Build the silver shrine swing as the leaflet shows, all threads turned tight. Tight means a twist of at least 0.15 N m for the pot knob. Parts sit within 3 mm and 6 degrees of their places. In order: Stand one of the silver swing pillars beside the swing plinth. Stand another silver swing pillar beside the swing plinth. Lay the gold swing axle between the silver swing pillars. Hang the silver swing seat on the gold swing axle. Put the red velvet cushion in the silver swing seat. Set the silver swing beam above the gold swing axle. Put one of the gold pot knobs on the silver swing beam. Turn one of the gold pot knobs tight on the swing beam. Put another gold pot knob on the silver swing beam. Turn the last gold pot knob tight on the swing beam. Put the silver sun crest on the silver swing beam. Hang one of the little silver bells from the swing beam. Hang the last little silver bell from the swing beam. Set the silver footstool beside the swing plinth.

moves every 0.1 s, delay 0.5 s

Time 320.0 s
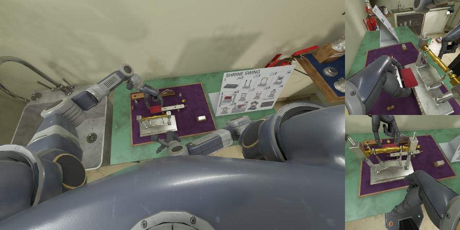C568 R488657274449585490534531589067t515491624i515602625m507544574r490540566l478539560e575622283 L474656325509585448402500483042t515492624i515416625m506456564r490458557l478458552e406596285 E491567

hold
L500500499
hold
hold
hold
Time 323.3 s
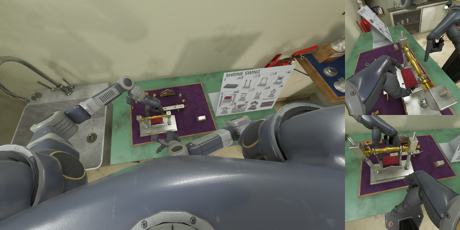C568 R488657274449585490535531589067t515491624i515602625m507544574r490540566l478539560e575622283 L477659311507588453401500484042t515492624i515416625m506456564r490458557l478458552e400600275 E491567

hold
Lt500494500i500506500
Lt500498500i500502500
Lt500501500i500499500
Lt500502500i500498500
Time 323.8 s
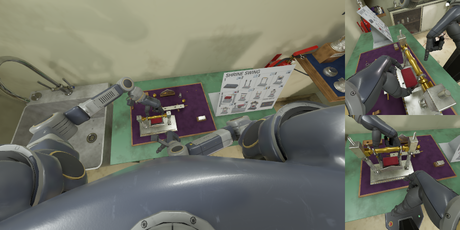C568 R488657274449585490535531589067t515491624i515602625m507544574r490540566l478539560e575622283 L477659311507589455401500484042t516492624i515416625m506456564r490457557l478458552e400600275 E491567

Lt500503500i500497500
Lt500504500i500496500
Lt500505500i500494500m500501504r500500502l500501502
Lm500501507r501503504l501502505
Lt499502500m500501507l500501504
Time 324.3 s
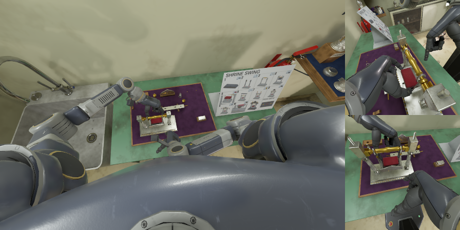C568 R488657274449585490535531589067t515491624i515602625m507544574r490540566l478539560e575622283 L477659311507589455401500484044t516494624i515414625m506456564r490457557l478458552e400600275 E491567

Lm500500506r500502504l500500503
Lr500501503l500500502
hold
Lm500500501r500500502
L500500503l500500501
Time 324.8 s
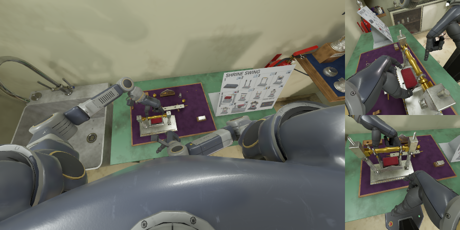C568 R488657274449585490535531589067t515491624i515602625m507544574r490540566l478539560e575622283 L477659311507589455401500484051t516499624i515408625m506457569r490459560l478460555e400600275 E491567

L498500508r500499502
L498500510
L498500509l501501501
hold
L500499500
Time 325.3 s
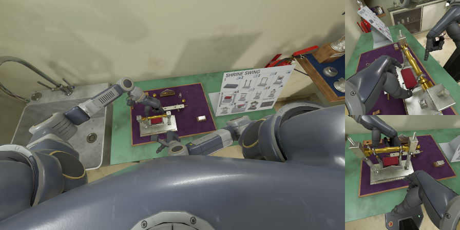C568 R488657274449585490535531589067t515491624i515602625m507544574r490540566l478539560e575622283 L477659312507589455401500484052t515499624i515408625m506457574r490461564l478460558e400600275 E491567

hold
hold
Lt500491500i500509500
Lt500488500i500512500
Lt500488500i500512500
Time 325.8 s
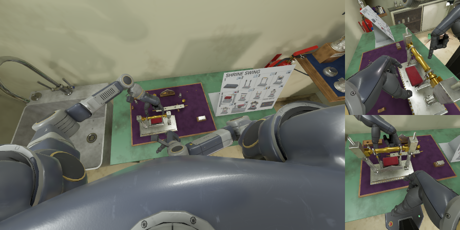C568 R488657274449585490535531589067t515491624i515602625m507544574r490540566l478539560e575622283 L476659316507589455401500484052t515499624i515408625m506457574r490460566l479461560e401599277 E491567

Lt500489500i500512500
Lt500490500i500505500
Li500505500
Lt500498500i500504500
Lt500502500i500501500
Lt501497499i501505499m500500499r500500499l500500499
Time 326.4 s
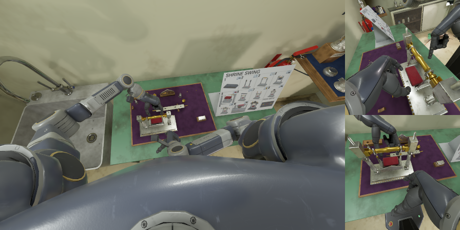C568 R488657274449585490535531589067t515491624i515602625m507544574r490540566l478539560e575622283 L476659316507589455401500484032t515486624i515421625m506457574r490460566l479461560e401599277 E491567

Lt500498500i500501500m500500501r499500500l500500501
L501500497t500496500i500505500m500499500l500500499
L502502492t500495499i500506499m500500497r500500497l500500498
L502502489t500501500i499500500m500500501r500500501l500501500
L502501490t500502500i500497500m500500501r500500501l500500501
L501501492t500503501
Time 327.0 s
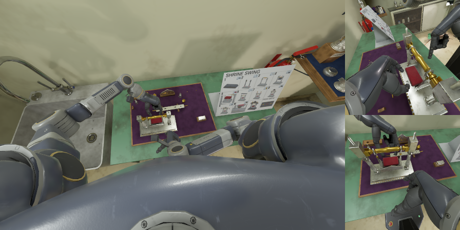C568 R488657274449585490535531589067t515491624i515602625m507544574r490540566l478539560e575622283 L476659316507589455401500484022t515480624i515428625m506457573r490460565l479461559e401599277 E491567

L502501492e497499498
L502500492
L501500492
L501500493
hold
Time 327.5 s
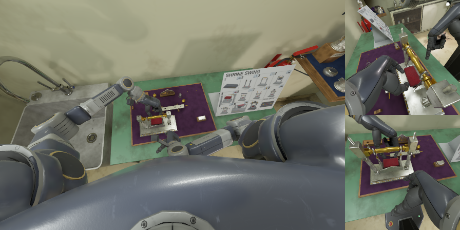C568 R488657274449585490534531589067t515491624i515602625m507544574r490540566l478539560e575622283 L477660312507589455401500484021t515478624i515429625m506457574r490460566l479461559e400601274 E491567

L500499501
L500499505
L500499506
L499499506
L498497509
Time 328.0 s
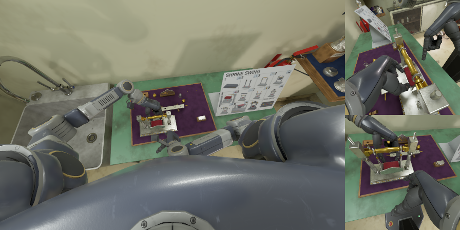C568 R488657274449585490535531589067t515491624i515602625m507544574r490540566l478539560e575622283 L477660309507589455401500484022t515479625i515427625m506456574r490460566l478461560e399601273 E491567

L498493513
L498490516
L497488519
L498489517
L499492512e503491511
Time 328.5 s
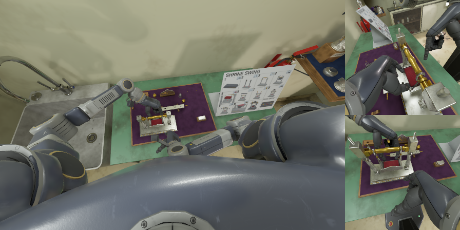C568 R488657274449585490535531589067t515491624i515602625m507544574r490540566l478539560e575622283 L477660312507589455401500484022t515479625i515427625m506456574r490460566l478461560e400600275 E491567

L499494508
L499496505
hold
L500499500
hold
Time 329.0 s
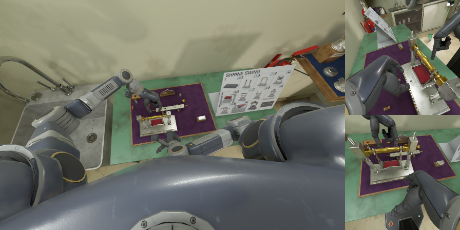C568 R488657274449585490535531589067t515491624i515602625m507544574r490540566l478539560e575622283 L475655321507589455401500484022t515479625i515427625m506456574r490460566l478461560e402596281 E491567

hold
hold
hold
hold
Ri501500500m499500504
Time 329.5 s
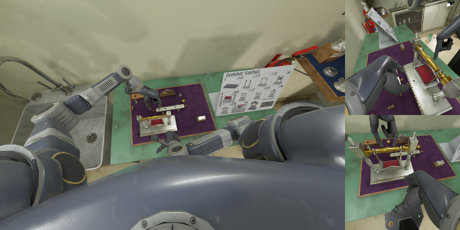C568 R488657274449585490535531589067t515491624i515602625m507544574r490540566l478539560e575622283 L475654323507589455401500484022t515479625i515427625m506456574r490460566l478461560e403595282 E491567

Rt500499500i504502500m499501521
Rt500497499i507503499m498522542
Rt500497499i507503499m500555545
Rm501554530
Rm502541511
Rm501519501
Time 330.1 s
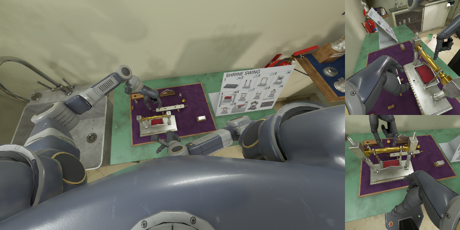C568 R488657274449585490535531589067t515491624i517603625m506543580r490540566l478539560e575622283 L475654323507589455401500484022t515479625i515427625m506456574r490460566l478461560e403595282 E491567

hold
Rm500504499
hold
hold
R506500503500499498500t500510501i500489501m500494500 L498495498500497500500
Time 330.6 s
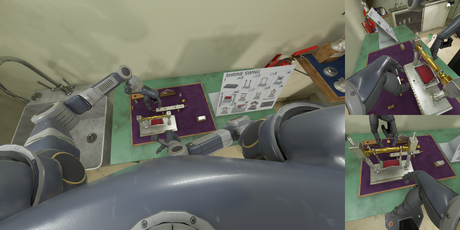C568 R488657274449585490535531589096t515488623i523605624m506602626r490540566l478539560e575622283 L475654323507589455401500484022t515479625i515427625m506456574r490460566l478461560e403595282 E491567

R512500509500498495500t500516501i500483501m500488500 L495489498500494500500
R518499516499497492500t500515501i500485501m500488500 L491482498501491500500
R524499522498495490500t500512500i500487500m500488500 L488477497501487501500
R528499529498492488500t500513500i500487500m500488500 L485473497501484501500
R528498535498490487500t500514500i500488500m500488500 L484470497501483500500e477490475
R524498541499488487500t500506500i500495500m500488500 L484470497501483500500e478488475
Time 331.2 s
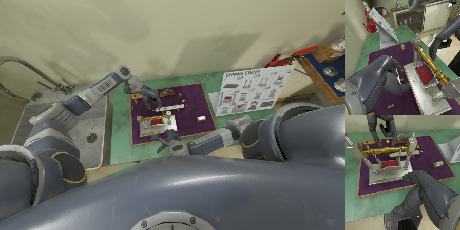C568 R491657276452587489534530589087t515496624i523596625m506601625r490540566l478539560e576620284 L474651323509589456402500479022t515479625i515427625m506456574r490460566l478461560e400595280 E491567

R518498546500487489500t500503500i500496500m500493500 L485472496501484501500
R509500548501486493500t500502500m500495500 L488477497501487501500
R502503549502484496500t500503500m500496500 L491482498500490500500
R496507549504484499500m500498500l500500499e505479518 L494488498500493500500
R491511547506485501500t501511498i500494499m500494498r500500498l501500498e502483516 L497493498500496500500
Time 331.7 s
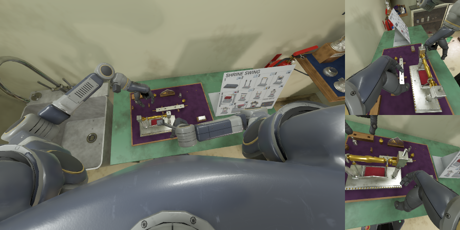C568 R505657294475595481526526593049t515516624i523577625m506582625r490540566l478539560e587610292 L466637322521590462412500452022t515479625i515427625m506456574r490460566l478461560e388591267 E491567

R488515542507486503500t500503500i500498500m500498500r499500500l501500500e499489511 L499495498500498500500
R487516536508487504500t500499500i500501500m500500501r500500501e497494507 L499496499500499500500
R489515527507491504500m500502501l500500501e496498504
R492512518505494503500
R495509511504496502500 L501500498
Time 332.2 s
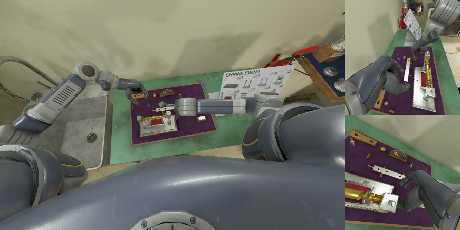C568 R506659321488597480500520598041t515519624i523574625m506575625r490540566l478539559e591599301 L461628322526591467422500437022t515479625i515427625m506456574r490460566l478461560e384588259 E491567

R497506507503497502500
R498504504
R499502502501499501500
R499501500
hold
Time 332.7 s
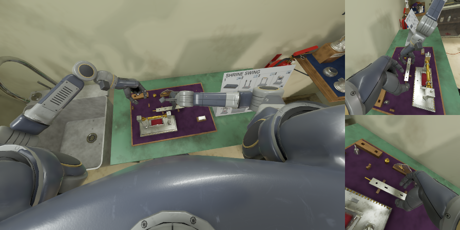C568 R500667336485598488483509598042t515518624i523575625m506575625r490540566l479539560e590598304 L461627321527591468423500436022t515479625i515427625m506456574r490460566l478461560e383588259 E491567

hold
hold
hold
hold
R501499499
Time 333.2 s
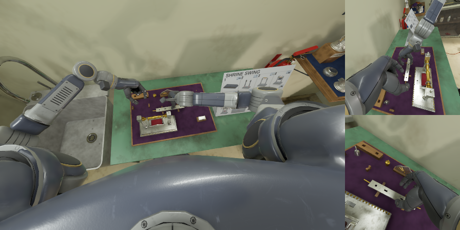C568 R499668338484598489481507598042t515518624i523575625m506575625r490540566l479539560e589598304 L461627321527591467423500436022t515479625i515427625m506456574r490460566l478461560e383588259 E491567

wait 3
R500505498
R499511497
R498515497500500499500
R498516497
R498515497e494506500
R498514498
R499511498
R499507498
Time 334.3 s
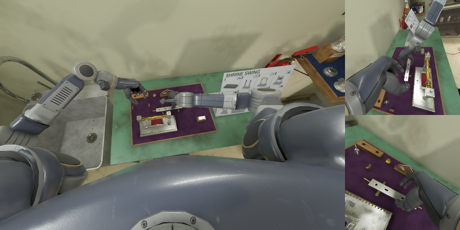C568 R499672337484598489481508598042t515518624i523575625m506575625r490540566l479539560e588600303 L461627321527591468423500436022t515479625i515427625m506456574r490460566l478461560e383588259 E491567

R500504498
R500503499
hold
hold
hold
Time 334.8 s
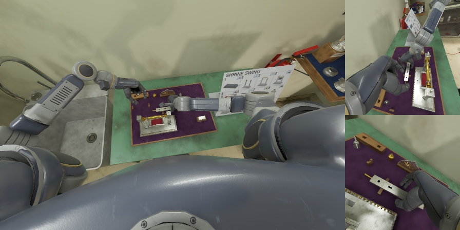C568 R498679336484598489481508598042t515518624i523575625m506575625r490540566l479539560e586603302 L461627321527591467423500436022t515479625i515427625m506456574r490460566l478461560e383587259 E491567

Rt500505500i500496500m500495500
hold
Rt500505500i500496500m500495500
Rt500504500i500496500m500495500
Rt500504500i500496500m500495500
Ri500496500m500495500
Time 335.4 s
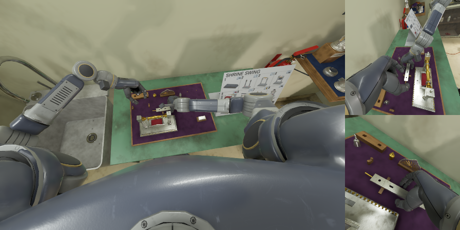C568 R498680336484598489481508598040t515519624i523575625m506574625r490540566l479539560e585604301 L461627321527591467423500436022t515479625i515427625m506456574r490460566l478461560e383587259 E491567

Rt500504500i500496500m500495500
Rt500504500i500496500m500495500
Rt500499500i500496500m500500499
Ri500496500m500501499
Rt500505499i500499500m500497499
